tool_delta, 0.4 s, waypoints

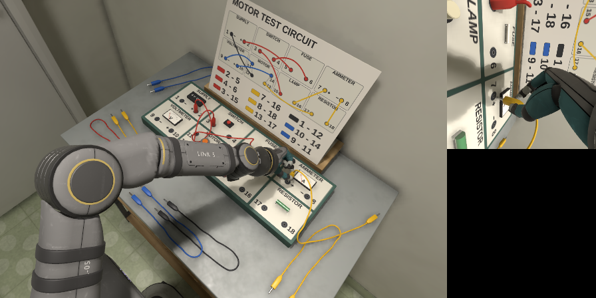R 206 664 354, 63 73 -26, 38 0 92, 3, tips 14 28 104, 13 48 105, 5 38 52. Base. Camera 744, 4 84 54, 100 -4 0

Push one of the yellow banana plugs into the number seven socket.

R505501502499497501497t501507498i501494498m500500500 B500500500
